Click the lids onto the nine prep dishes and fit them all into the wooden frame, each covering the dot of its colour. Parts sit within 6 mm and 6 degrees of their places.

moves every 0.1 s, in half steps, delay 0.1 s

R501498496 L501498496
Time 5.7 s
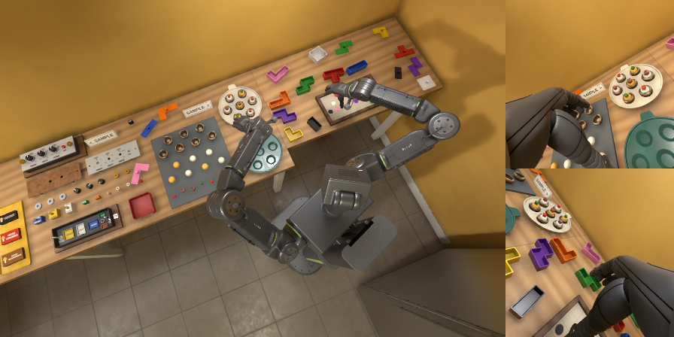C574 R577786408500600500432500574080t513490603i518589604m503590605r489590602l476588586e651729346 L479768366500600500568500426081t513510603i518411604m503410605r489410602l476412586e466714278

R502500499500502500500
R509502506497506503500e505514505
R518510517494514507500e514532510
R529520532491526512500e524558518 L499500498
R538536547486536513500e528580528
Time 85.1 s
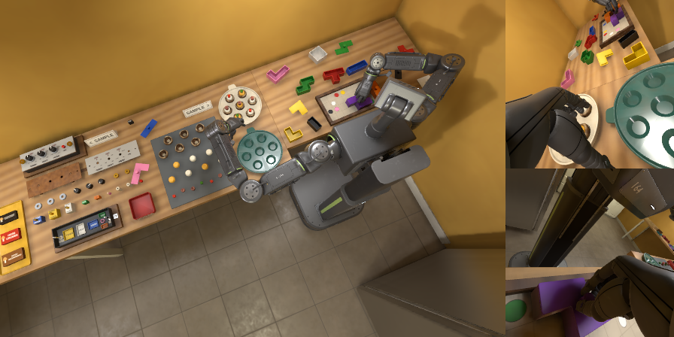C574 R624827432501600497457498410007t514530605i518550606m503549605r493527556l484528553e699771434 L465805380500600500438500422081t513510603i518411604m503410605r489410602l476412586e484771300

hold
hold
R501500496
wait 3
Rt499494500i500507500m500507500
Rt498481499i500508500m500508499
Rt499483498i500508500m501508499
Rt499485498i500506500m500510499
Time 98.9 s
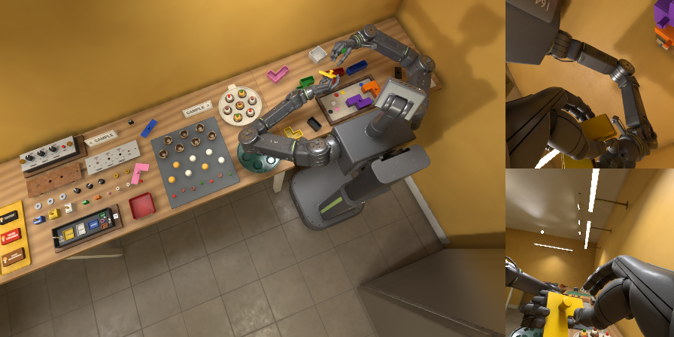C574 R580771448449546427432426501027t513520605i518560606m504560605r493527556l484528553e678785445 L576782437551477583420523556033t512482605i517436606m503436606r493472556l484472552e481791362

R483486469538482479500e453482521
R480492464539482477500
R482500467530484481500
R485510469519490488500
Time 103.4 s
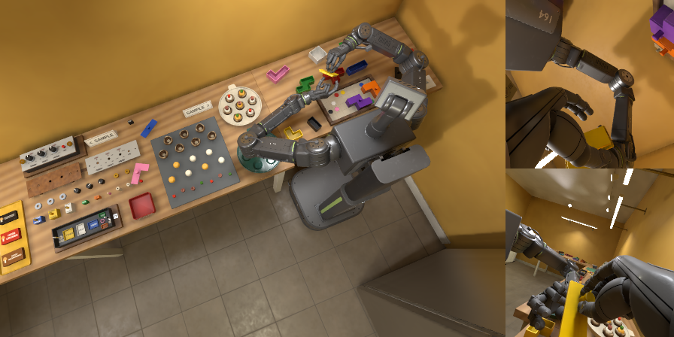C574 R575773439467571437424441474006t512530604i518548605m503549605r493527556l484528553e670782449 L574787433551477583420523556053t513493605i518427606m503427605r493472556l484472552e480792357

L456508487479494503500
L438504485464488503500
R499498496 L422504483451482506500
R496498491502502499500 L409504477438478507500
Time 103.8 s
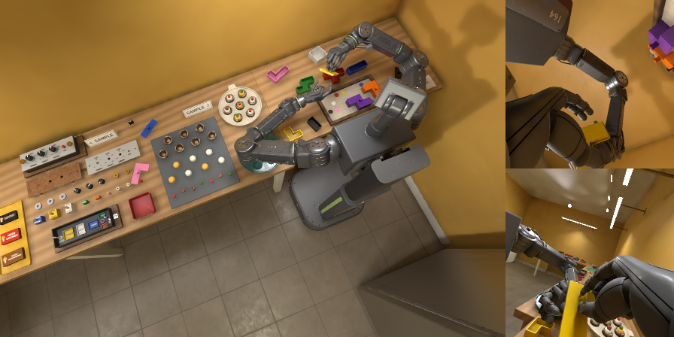C574 R575773440467571437424441474006t512530604i518548605m503549605r493527556l484528553e670782449 L565790431548491587417529548053t513493605i518427606m503427605r493472556l484472552e477788350

R490500481505504495500 L401506475430476509500
R481508470510506492500 L395506474426476508500
R473516460515508489500 L393504473424474508500
R465524448518512486500 L392504469422472507500
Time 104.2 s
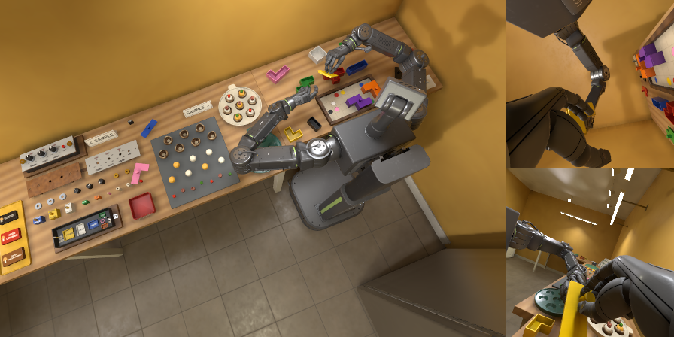C574 R572774436468574440421445473006t512530604i518548605m503549605r493527556l484528553e670781449 L548792427535530589410538523053t513493605i518427606m503427605r493472556l484472552e474773334

R457530440520514484500e490466508 L393504467422472507500
R451538430523516483500 L390508462419470509500
R442550420528518480500 L381512456415470510500
R434560409531520477500 L373514448411468511500
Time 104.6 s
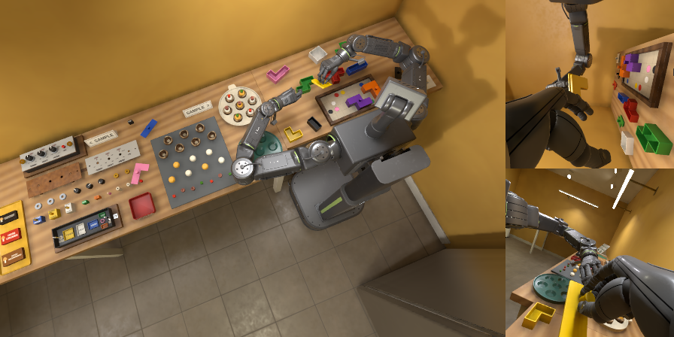C574 R565780427472583453414456474006t512530604i518548605m503549605r493527556l484528553e668776450 L528795420520568571408537490053t513493605i518427606m503427605r493472556l484472552e476767320

R428568402533520473500 L370516441411466511500
R427572397535520474500 L372516433417464510500
R427578397535522476500 L378516426426462508500
R428580400532522477500 L385516422437462505500
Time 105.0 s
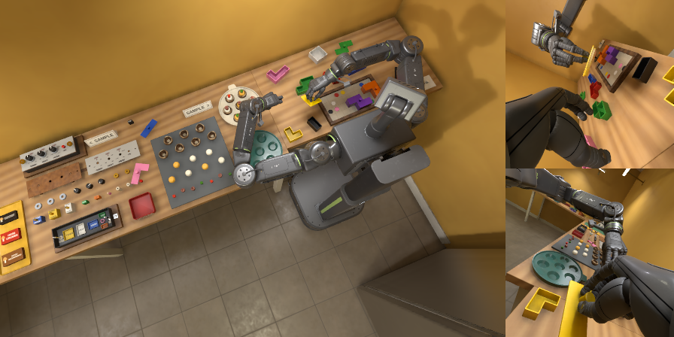C574 R552793411482594473406475478006t512530604i518548605m503549605r493527556l484528553e655763453 L505799409505595531412519457053t513493605i518427606m503427605r493472556l484472552e477768315

R431582403530520479500 L392516422448462502500
R436580410528518480500 L398516423463464501500
R442578420525516483500 L405514425477468501500
R451574432520512486500 L416514430487472501500e521522458
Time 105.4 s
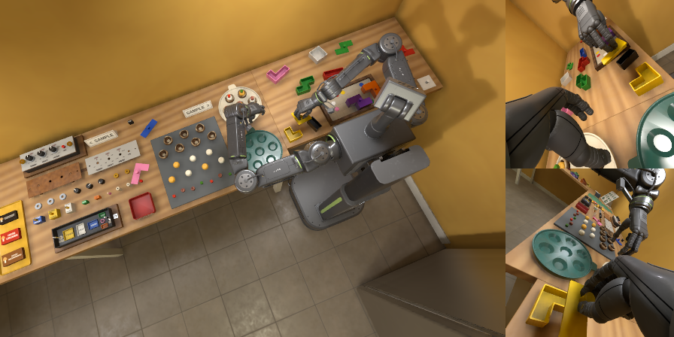C574 R541807395493599491401492486006t512530604i518548605m503549605r493527556l484528553e629754450 L486802395501600504424503435053t513493605i518427606m503427605r493472556l484472552e479770310

R462570445515508491500e406540464 L427512437494476500500e518516459
R474562463e438564476 L439508448498480501500e517506465
R485554478e467580490 L449506458498484501500e513494474
R494542490502502500500e488578497 L462504470500490502500e508490483
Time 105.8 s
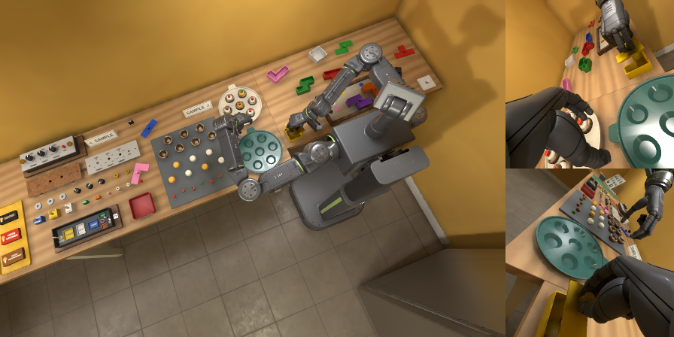C574 R534819387498600499401498490006t512530604i518548605m503549605r493527556l484528553e611760443 L473804384500600501435501424053t513493605i518427606m503427605r493472556l484472552e483772302

R501530496e498564500
R502518499e502544500 L494500492
hold
R502502499
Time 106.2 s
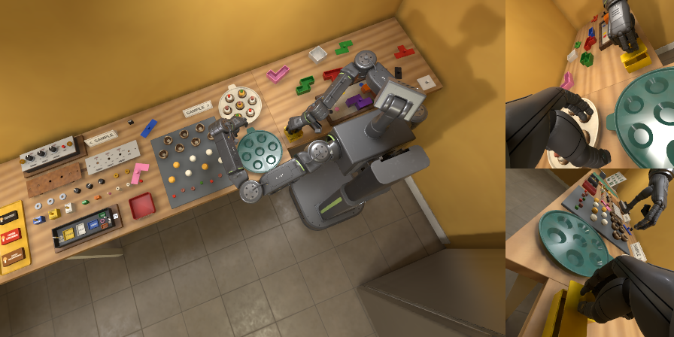C574 R533824386498600500400498490006t512530604i518548605m503549605r493527556l484528553e610771443 L469805382500600500437500422053t513493605i518427606m503427605r493472556l484472552e484771300

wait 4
R504498499 L504496501
hold
hold
L504498499
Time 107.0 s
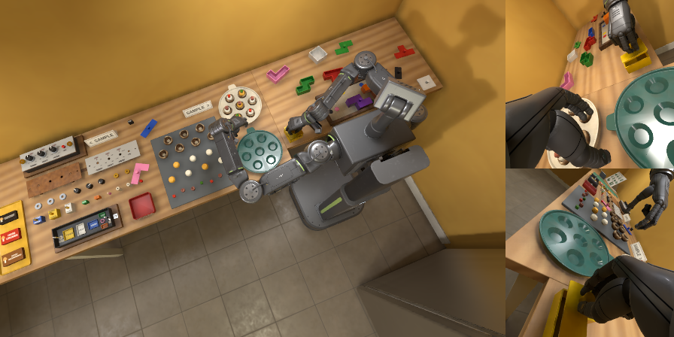C574 R534825386498600500400498490006t512530604i518548605m503549605r493527556l484528553e610772443 L469805382500600500437500422053t513493605i518427606m503427605r493472556l484472552e484771300

hold
hold
R504512501501500502500e506526501
R505524503e510550500
R505534503501500502500e513562499
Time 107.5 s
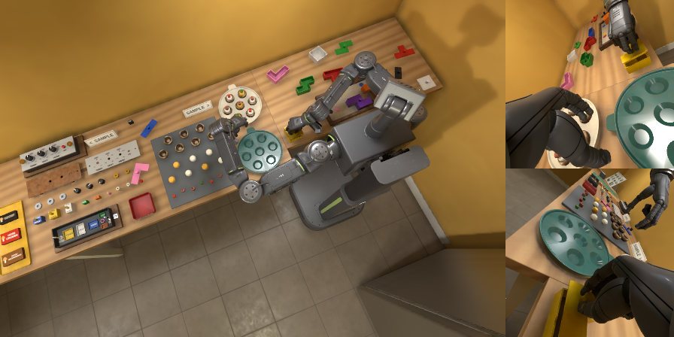C574 R534826386497600500400497490006t512530604i518548605m503549605r493527556l484528553e611773443 L469805382500600500437500422053t513493605i518427606m503427605r493472556l484472552e484771300

R504532501e509554496
R504522499
hold
hold
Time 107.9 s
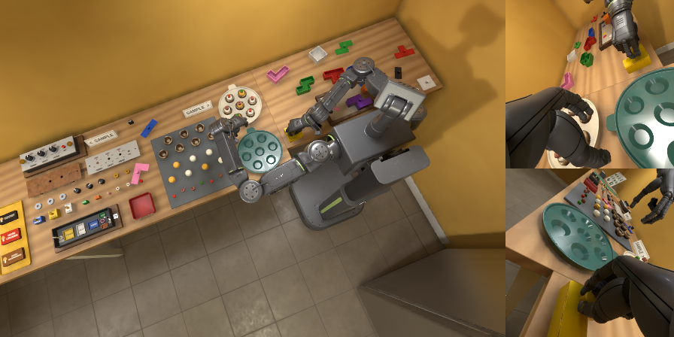C574 R534830387497600500401497490006t512530604i518548605m503549605r493527556l484528553e612782443 L469805382500600500437500422053t513493605i518427606m503427605r493472556l484472552e484771300

hold
R502508499t501500500i499501501m501499500
R502516499i498501501
R502524499t502500501i497500501
R502530499
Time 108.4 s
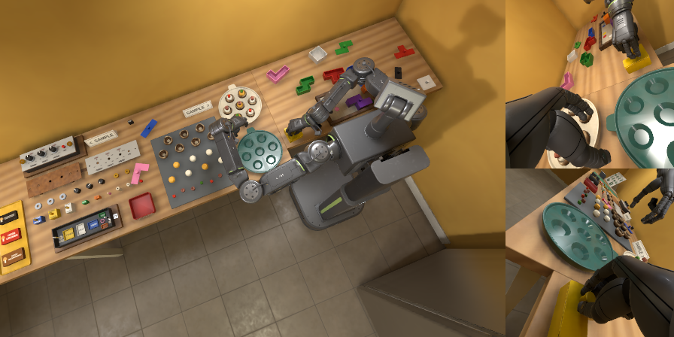C574 R534831387496600501401497490007t512529604i518550606m504550605r493527556l484528553e613783443 L469805382500600500437500422053t513493605i518427606m503427605r493472556l484472552e484771300

R502530500t503500502i499498500m500497500
Rt504499502i501497500m500495499
hold
R501530502t502499500i502498499m500497499
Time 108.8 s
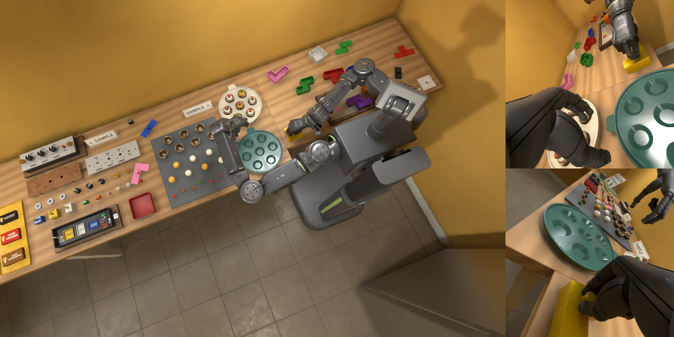C574 R534831387496600501401496490007t511531605i516550606m503551606r493527556l484528553e612783442 L470804382500600500437500422053t513493605i518427606m503427605r493472556l484472552e484771300

R502518500t502498498i503502499m500496497
R502506500t503497498i503505500m500495496
R502502500t503496498i502503499m500493495
Rt503497500i500502500
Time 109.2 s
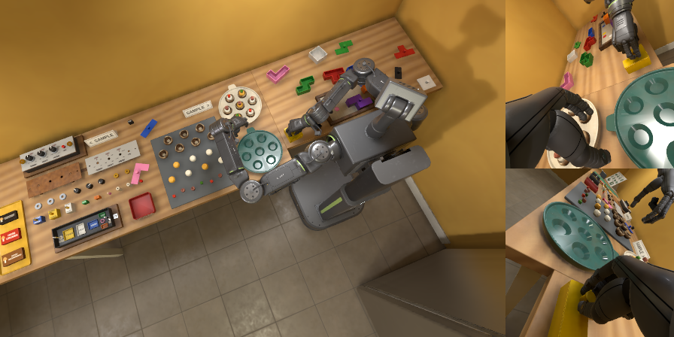C574 R534831387497600501401497490008t513529603i519550605m503550605r493527556l484528553e612783442 L469805382500600500437500422053t513493605i518427606m503427605r493472556l484472552e484771300

Rt502499501i498501500m501494498
hold
Rt498501501i498497501m500504504
Rt495501500m500506504
